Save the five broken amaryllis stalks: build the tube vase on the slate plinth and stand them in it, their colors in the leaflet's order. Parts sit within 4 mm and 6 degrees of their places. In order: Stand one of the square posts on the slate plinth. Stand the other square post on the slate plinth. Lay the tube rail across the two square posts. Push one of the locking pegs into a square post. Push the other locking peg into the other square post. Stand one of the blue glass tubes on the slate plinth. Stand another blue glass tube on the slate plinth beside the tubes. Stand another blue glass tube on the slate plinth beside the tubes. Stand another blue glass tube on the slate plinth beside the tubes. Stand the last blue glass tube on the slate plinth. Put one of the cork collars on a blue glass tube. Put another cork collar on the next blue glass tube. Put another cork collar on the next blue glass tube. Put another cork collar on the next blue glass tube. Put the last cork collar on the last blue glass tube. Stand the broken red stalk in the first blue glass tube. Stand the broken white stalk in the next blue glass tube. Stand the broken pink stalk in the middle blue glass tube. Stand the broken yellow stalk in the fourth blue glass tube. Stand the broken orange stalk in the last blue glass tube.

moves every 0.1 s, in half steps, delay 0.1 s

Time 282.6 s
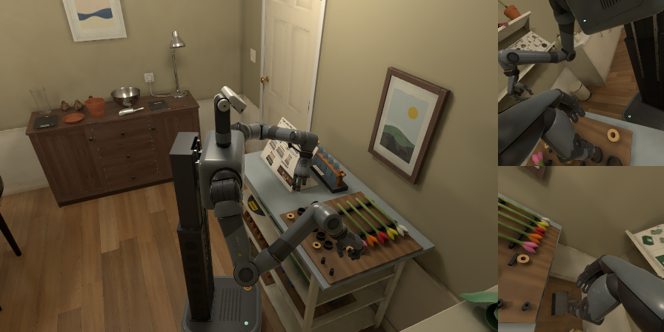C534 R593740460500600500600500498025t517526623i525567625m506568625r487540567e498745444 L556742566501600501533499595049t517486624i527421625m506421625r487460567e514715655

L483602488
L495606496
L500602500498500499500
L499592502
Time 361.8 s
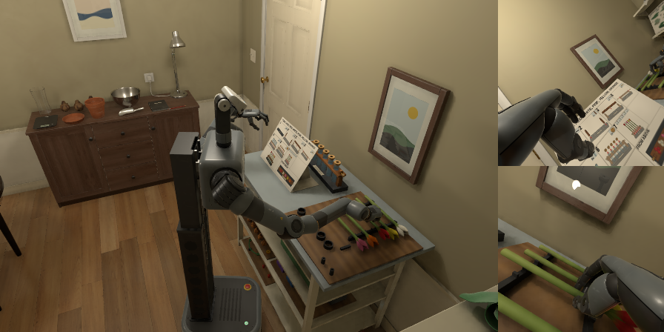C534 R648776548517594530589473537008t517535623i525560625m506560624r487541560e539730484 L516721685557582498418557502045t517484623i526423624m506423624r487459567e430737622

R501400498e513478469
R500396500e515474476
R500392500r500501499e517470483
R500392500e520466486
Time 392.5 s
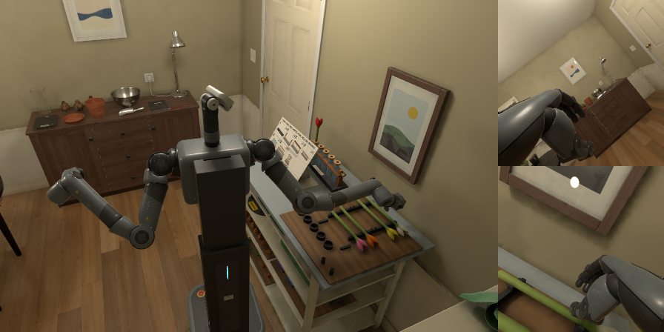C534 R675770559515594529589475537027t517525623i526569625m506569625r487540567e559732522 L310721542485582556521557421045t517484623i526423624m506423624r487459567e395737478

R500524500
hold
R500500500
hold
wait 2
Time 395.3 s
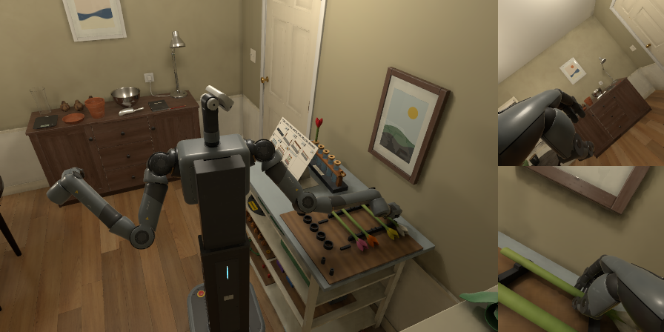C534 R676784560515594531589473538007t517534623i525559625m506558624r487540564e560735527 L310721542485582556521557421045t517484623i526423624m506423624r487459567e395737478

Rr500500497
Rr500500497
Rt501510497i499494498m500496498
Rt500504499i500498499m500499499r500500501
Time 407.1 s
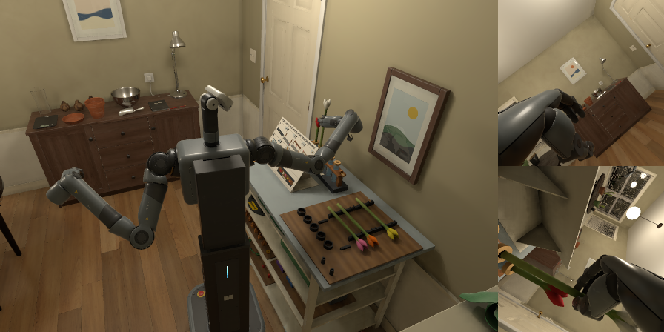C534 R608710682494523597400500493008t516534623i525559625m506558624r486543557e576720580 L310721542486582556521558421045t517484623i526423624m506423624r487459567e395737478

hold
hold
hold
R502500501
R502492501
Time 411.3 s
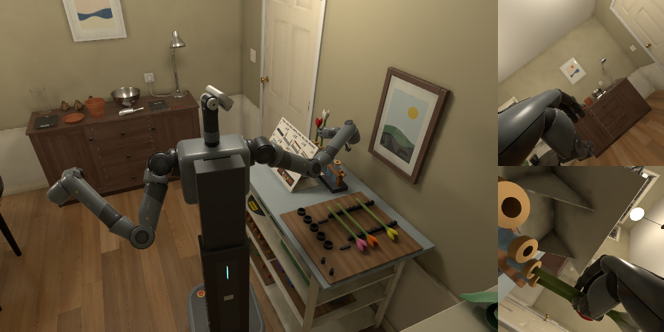C534 R609730683494524597400501494007t517534623i525558624m506558623r486543557e573725580 L310721542485582556521557421045t517484623i526423624m506423624r487459567e395737478

R500560500
R498554499501500498500
R497542501
R500534500
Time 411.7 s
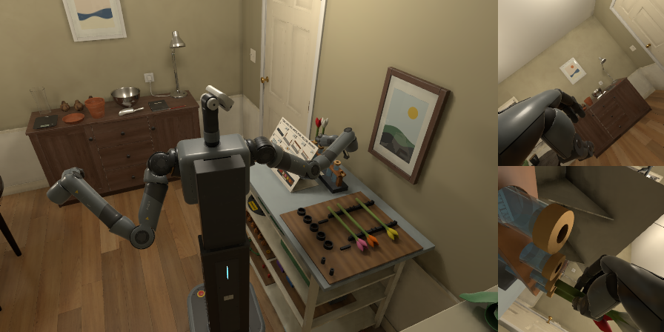C534 R609742682494523597400502494007t517534623i525558624m506558623r486543557e571728580 L310721543485582556521557421045t517484623i526423624m506423624r487459567e395737478

R500526500
R500514500
R500504500
hold
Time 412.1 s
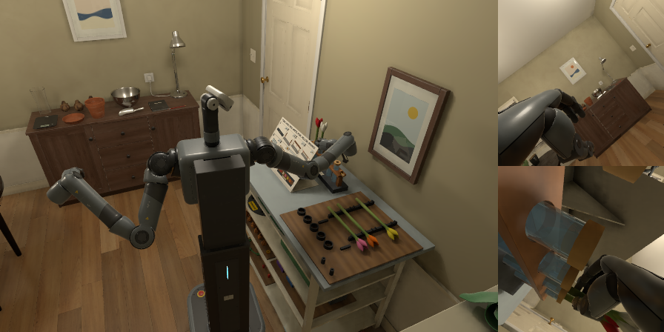C534 R609748683494523597400502494007t517534623i525558624m506558623r486543557e570728581 L310721543485582556521557421045t517484623i526423624m506423624r487459567e395737478

hold
Rt501506499i500495499m500499500
Rt501500500i500499500m500499500
Rt500499500i500501500m500501500
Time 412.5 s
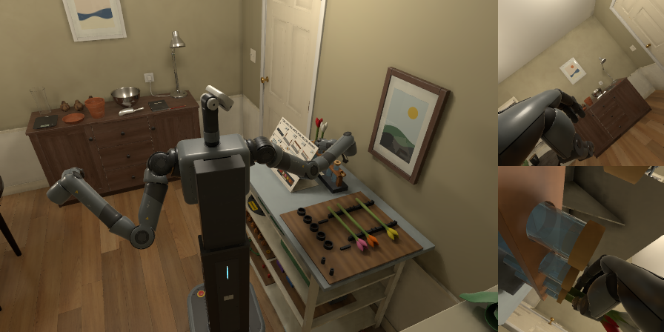C534 R609748683494524597400502494008t517534623i525558624m506558623r486543557e570728581 L310721543485582556521557421045t517484623i526423624m506423624r487459567e395737478

Rt500499500i500502500m500502500
Rt500499500i500502500m500503500
Rt500498500i500503500m500503500
Rt500494500i501506500m500507500r500499504
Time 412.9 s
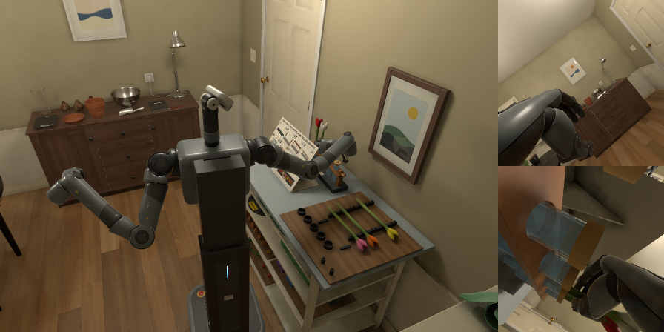C534 R609748683494524597400502494012t517532623i525561625m506560624r486543557e570728581 L310721543485582556521557421045t517484623i526423624m506423624r487459567e395737478

Ri501506500r500499505
Rm500505501r500499505
Ri500502500m500503501r500499505
Ri500501500r500499504
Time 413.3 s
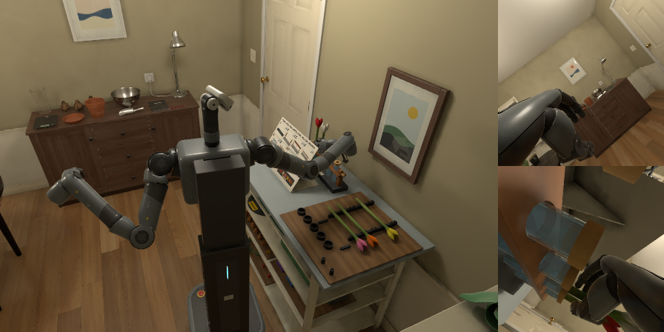C534 R609748683494524597400502494024t517526623i525567625m506566624r487542561e570728581 L310721543485582556521557421045t517484623i526423624m506423624r487459567e395737478

Rr500499504
R501498488
R502498465
R503498451
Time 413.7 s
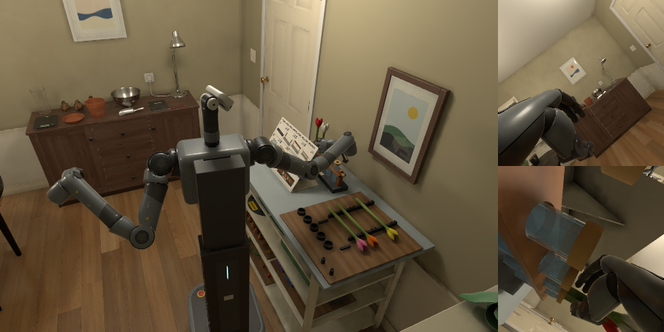C534 R609747682494524597400502494025t517526623i525568625m506568625r487541566e570729580 L310721543485582556521557421045t517484623i526423624m506423624r487459567e395737478

R503496451
R501496467500498500500
R500500486
hold
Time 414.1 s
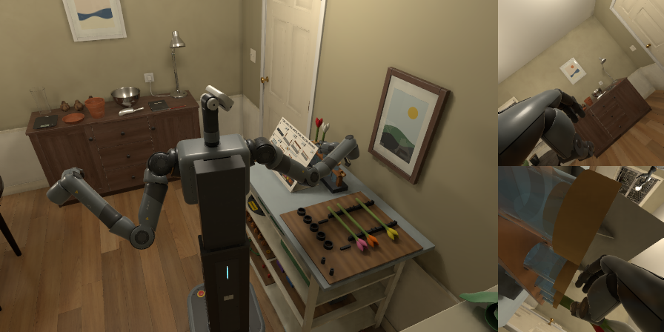C534 R609747672494524597400502493025t517526623i525568625m506568625r487541566e570732572 L310721542485582556521558421045t517484623i526423624m506423624r487459567e395737478

hold
hold
R500476500
R500452500
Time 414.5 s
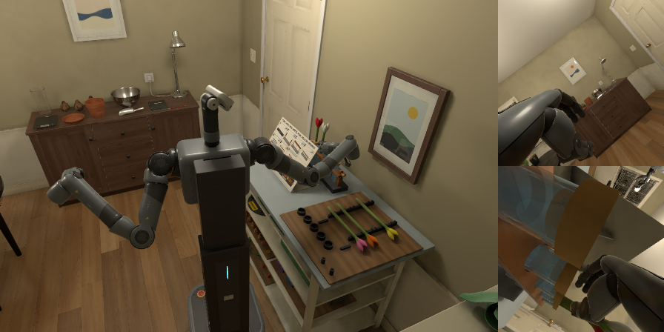C534 R609747672494524597400502493025t517526623i525568625m506568625r487541566e570732572 L310721543485582556521557421045t517484623i526423624m506423624r487459567e395737478

R500426500e515484489
R500408500
R499396502
R500394500500500500500
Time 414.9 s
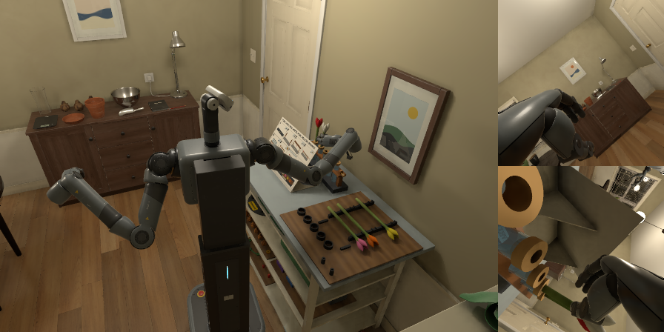C534 R609732672494524597400502493025t517526623i525568625m506568625r487541566e573729570 L310721543485582556521557421045t517484623i526423624m506423624r487459567e395737478

R500394500
R499396502
R499402502e520458506
R502412501
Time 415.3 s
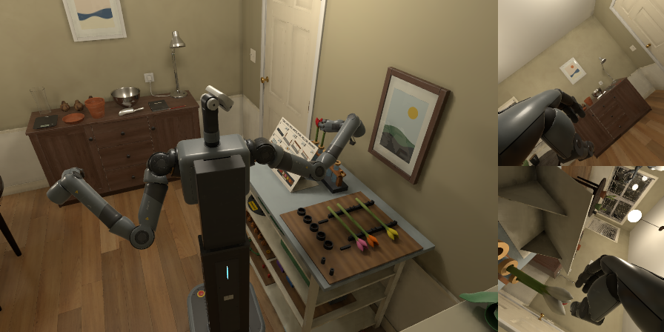C534 R609709672494524597400502493025t517526623i525568625m506568625r487541566e577722572 L310721543485582556521557421045t517484623i526423624m506423624r487459567e395737478

R502432501
R500454500
R500476500
hold
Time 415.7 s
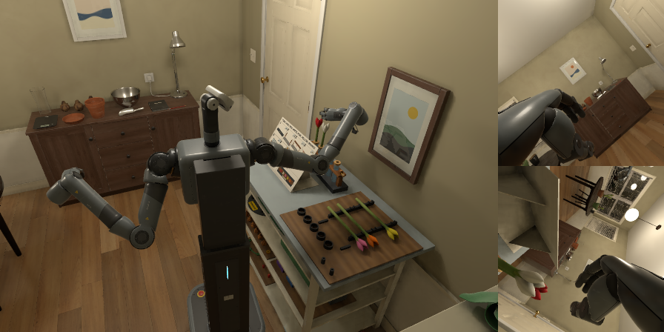C534 R609694672494524597400502493025t517526623i525568625m506568625r487541566e580715574 L310721542485582556521557421045t517484623i526423624m506423624r487459567e395737478

hold
hold
hold
B501500501
B507500509
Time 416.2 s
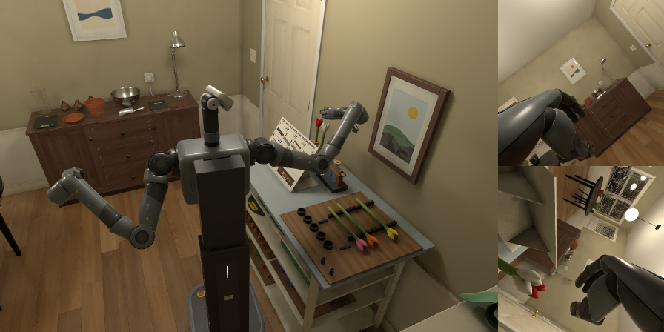C534 R609693672494524597400502493025t517526623i525568625m506568625r487541566e580715574 L310721542485582556521557421045t517484623i526423624m506423624r487459567e395737478

B518500525
R497502508 L498502503 B530501543
R491504516 B540502558
B547503566
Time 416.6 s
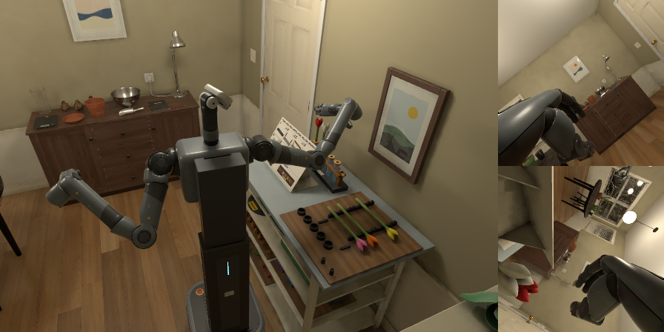C534 R599693686487523597401502487025t517526623i525568625m506568625r487541566e575715588 L308721538482582555526558423045t517484623i526423624m506423624r487459567e396737480

R493500508 L495502503 B550503568
B548503564
L500500494 B541502555
B532502543
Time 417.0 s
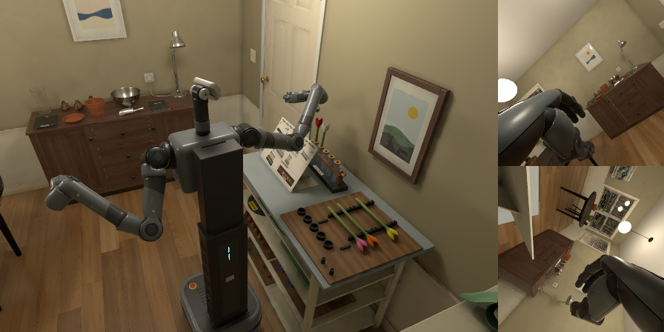C534 R556693732469524592406502467025t517526623i525568625m506568625r487541566e554715628 L301721528472582550541557429045t517484623i526423624m506423624r487459567e400737487

R507498492 B521501527
R509498491 L505498496 B508501508
R510498490 L504498499 B496500490
B487501476
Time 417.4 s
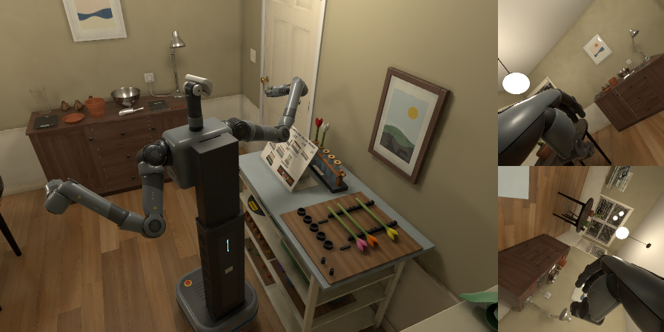C534 R534693749460524589409502459025t517526623i525568625m506568625r487541566e541715645 L299722522467582547548557433045t517484623i526423624m506423624r487459567e401737491

R509498491 B479501465
R505498494 B472502454
L500500500 B465502445
R503498495 B460503436
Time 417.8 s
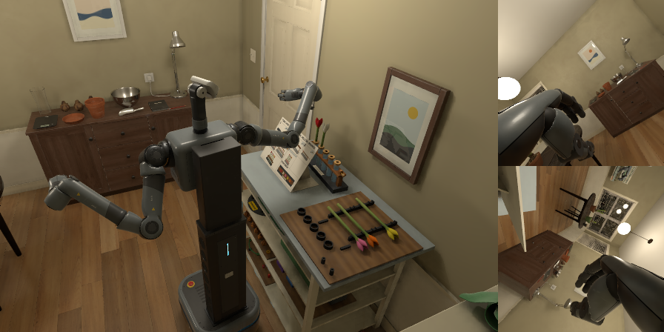C534 R558693731470524592405502468025t517526623i525568625m506568625r487541566e554715628 L300721531472582550540557429045t517484623i526423624m506423624r487459567e399737489

B457503431
R503498494500502500500 B456503428
L498500499 B456503428
B457503429
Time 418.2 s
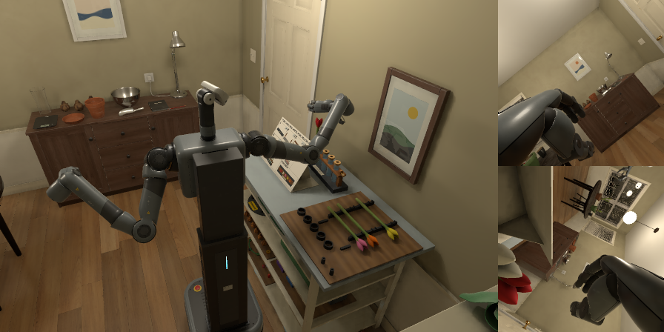C534 R600693688490524597401502489025t517526623i525568625m506568625r487541566e574715589 L306721546483582555525557422045t517484623i526423624m506423624r487459567e393737485

R496498502 B459503434
B464502442
B471502453
R497500507 B478501464
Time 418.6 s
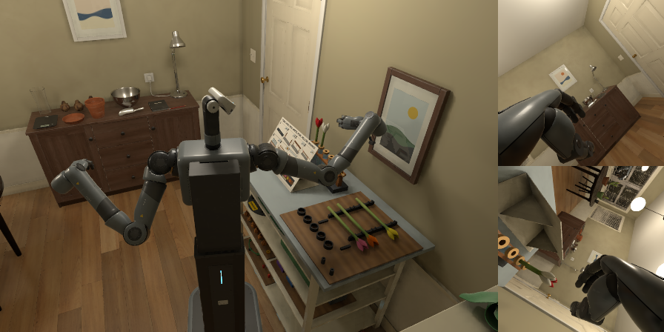C534 R631693639510524597400502510025t517526623i525568625m506568625r487541566e585715548 L314721560494582557508558419045t517484623i526423624m506423624r487459567e387737483

L498502505 B485501477
R496502509 L497502503 B494501490
R497500507 B499501489
R499502508500498500500 B501501475
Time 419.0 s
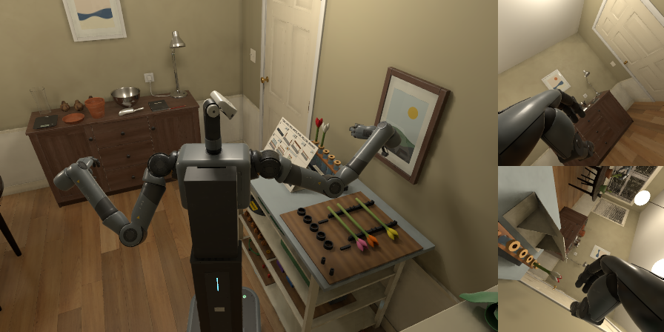C534 R639693619517524596401502517025t517526623i525568625m506568625r487541566e587715532 L317721564499582558502558418045t517484623i526423624m506423624r487459567e385737481

R502500501 B501501454
R503500492500500500500 L502498501 B500501439
L503498499 B500501433
R502500494 B500501437
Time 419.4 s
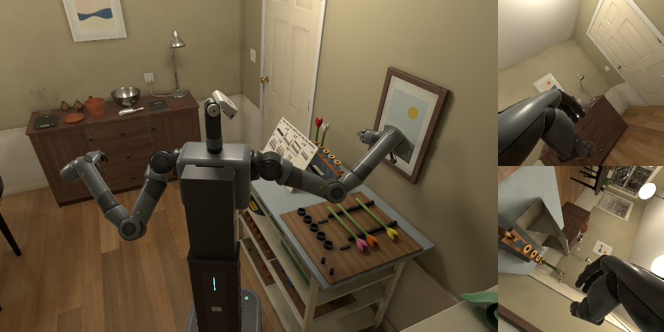C534 R649693601527524593404502527025t517526623i525568625m506568625r487541566e588715518 L323721581505582557493557418045t517484623i526423624m506423624r487459567e381737491

B500501447
B500501462
R497500506 B501501481
L498500498
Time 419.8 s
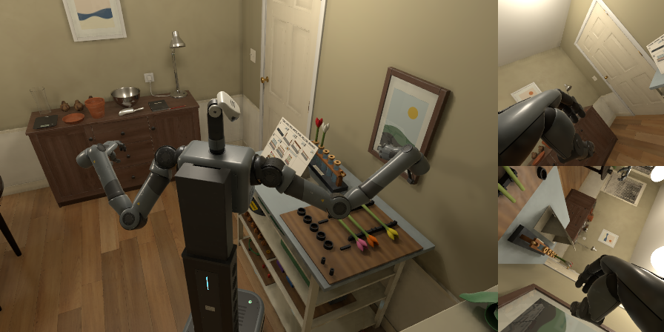C534 R661693569542524588410502543025t517526623i525568625m506568625r487541566e587715498 L336721602514582556480557421045t517484623i526423624m506423624r487459567e378737504

R499500506 L498500498
hold
hold
hold
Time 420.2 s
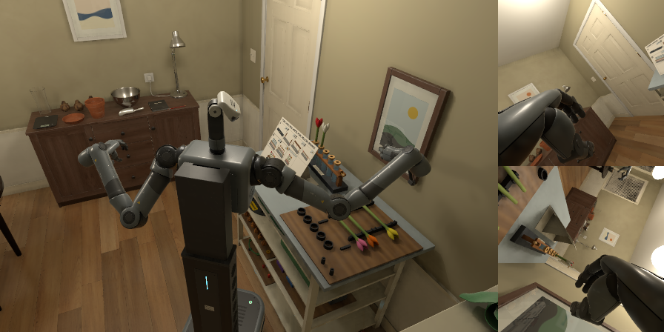C534 R661693568542524587410502543025t517526623i525568625m506568625r487541566e587715497 L337721603515582555480557421045t517484623i526423624m506423624r487459567e378737505

hold
R494510495499506506500i500501500m500501500 B500500500
R487522493501512512500
R479534488500518518500
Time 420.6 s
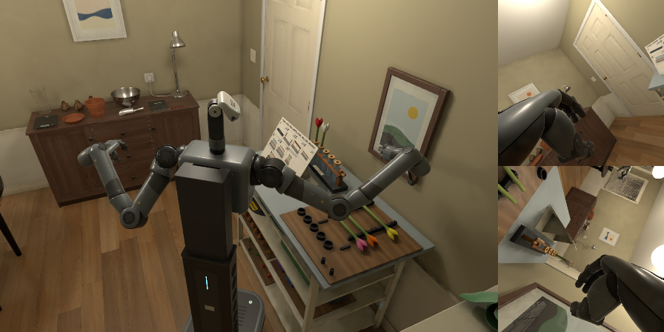C534 R661694568543525587410501545026t517526623i525568625m506568625r487541566e586716497 L336721603515582556480557421045t517484623i526423624m506423624r487459567e378737505

R475538486502522524500
R473540483502524526500
R473540485502524526500
R475540488502526526500
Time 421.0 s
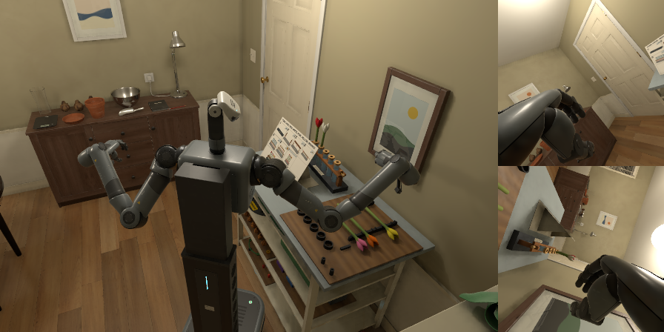C534 R656702565552532579420486558026t517526623i525569625m506569625r487541566e578727491 L336721603515582556480557421045t517484623i526423624m506423624r487459567e378737505

R477538488501526528500
R477536488499524528500
R477536488500524526500
R479536486502526526500e454520472
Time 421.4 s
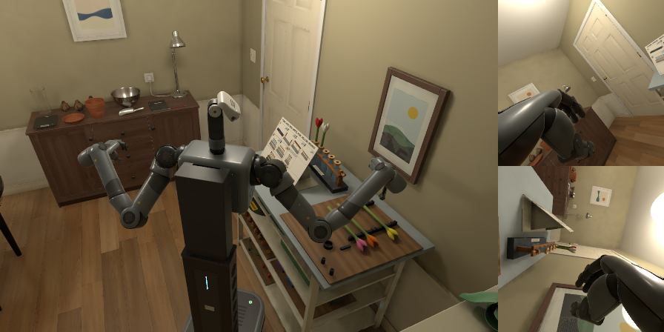C534 R651711562558543569437471572026t517526623i525569625m506569625r487541566e567735485 L336721603515582556480557421045t517484623i526423624m506423624r487459567e378737505

R479534488502526526500
R479532488502526526500
R481532488499524528500
R483532488499524528500
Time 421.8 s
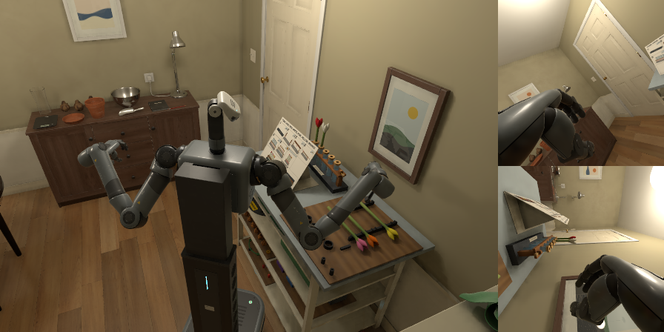C534 R647719558561554558459459582026t517526623i525569625m506569625r487541566e557739479 L336721603515582556480557421045t517484623i526423624m506423624r487459567e378737505

R483532490502526526500
R483532490502526526500
R483530488500526526500
R483530488500526526500
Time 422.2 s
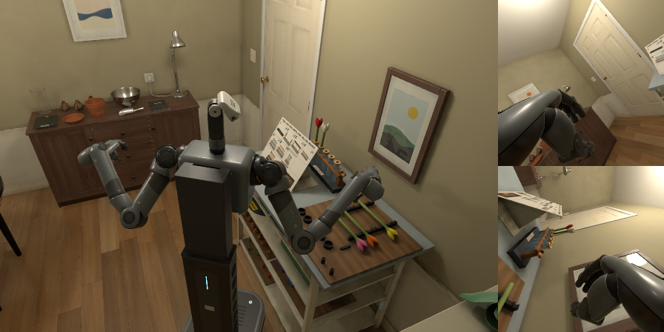C534 R643726556558566547484453587026t517526623i525569625m506569625r487541566e550741476 L336721603515582556480557421045t517484623i526423624m506423624r487459567e378737505

R483530488501526528500
R483530490501526528500
R483532490500526526500
R483532488500526526500
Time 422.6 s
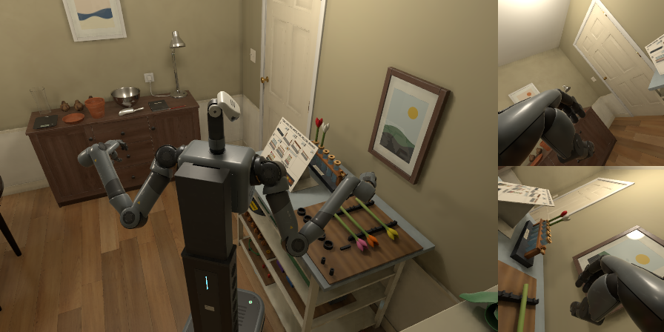C534 R639733553551578537511452587026t517526623i525569625m506569625r487541566e543743475 L336721603515582556480557421045t517484623i526423624m506423624r487459567e378737505

R485530489500526526500
R485530489502524526500
R485532489501524528500
R483534488499526528500e482518518
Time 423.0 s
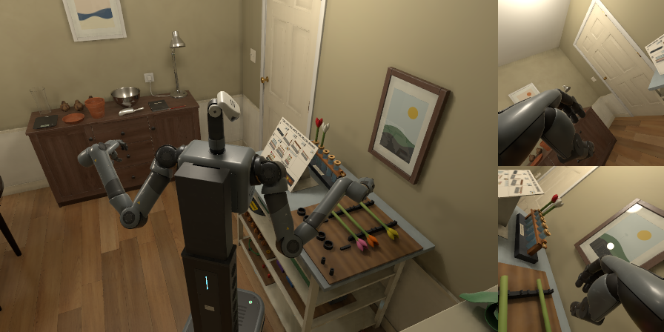C534 R635740550541587528537456582026t517526623i525569625m506569625r487541566e538746476 L336721603515582556480557421045t517484623i526423624m506423624r487459567e378737505

R483534488500526526500
R483534486500526526500
R483534486499526528500
R483536486499526528500e485506507
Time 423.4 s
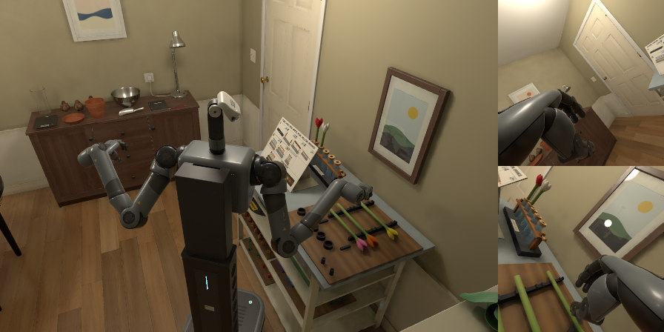C534 R631748547527594522560465572026t517526623i525569625m506569625r487541566e534749480 L336721603515582556480557421045t517484623i526423624m506423624r487459567e378737505

R483538486500524526500e487494487
R481540484500524526500e487494487
R480540482502526526500e489494485
R480542482501526528500e490490481
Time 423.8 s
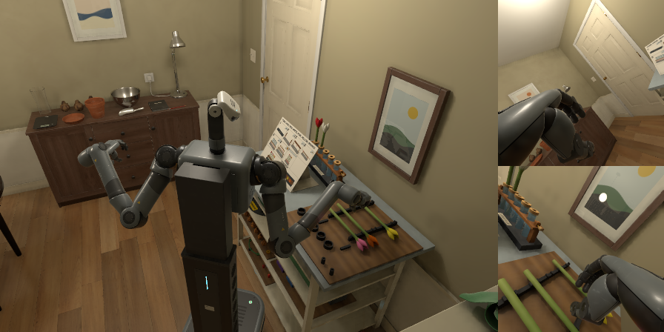C534 R627756544512597519578479559026t517526623i525569625m506569625r487541566e531749479 L336721603515582556480557421045t517484623i526423624m506423624r487459567e378737505

R480546482499526528500e492484475
R481554484500522524500e490484475
R483560486500518518500e488486475
R489554491501510510500e490484477
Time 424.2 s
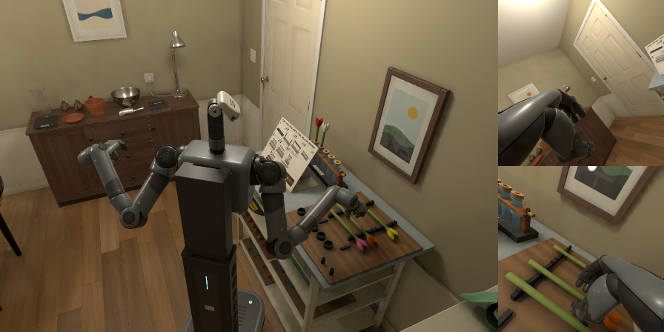C534 R622767540495598519590496543026t517526623i525569625m506569625r487541566e529746475 L336721603515582556480557421045t517484623i526423624m506423624r487459567e378737505

R494542495500504504500e493490487
R498522498
R500508500
hold
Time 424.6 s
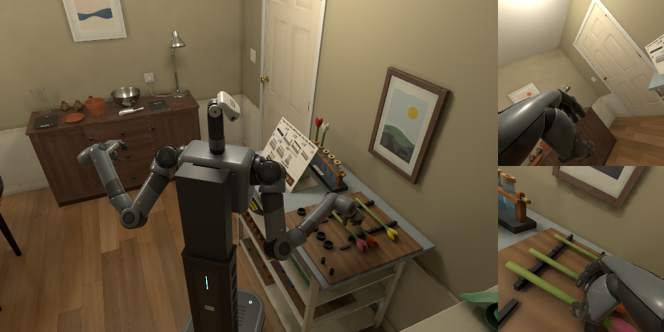C534 R620776539492598520592500539026t517526623i525569625m506569625r487541566e527745472 L336721603515582556480557421045t517484623i526423624m506423624r487459567e378737505

hold
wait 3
R499512492
R499526484500500498500e487490487
R499530486e492486481
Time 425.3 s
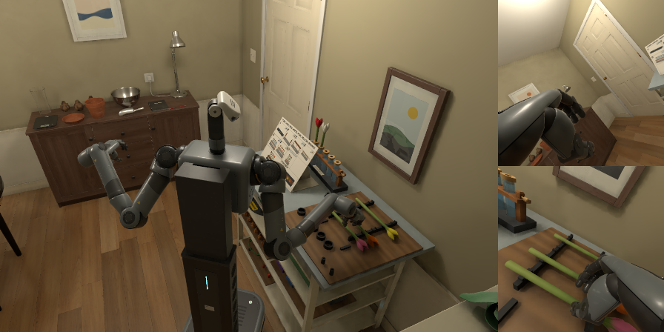C534 R620777538492598520592500539026t517526623i525569625m506569625r487541566e527745471 L336721603515582556480557421045t517484623i526423624m506423624r487459567e378737505

R499526494500500498500e497488486
R500516498e499494492
R500506500e498498498
hold
